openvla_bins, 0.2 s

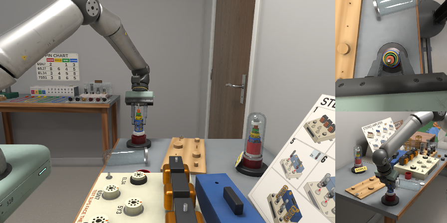R -113 40 872, 0 96 -27, -100 -1 -5, 33. Camera 1125, 2 -98 -21

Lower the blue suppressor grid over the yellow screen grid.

128 128 128 128 128 128 118
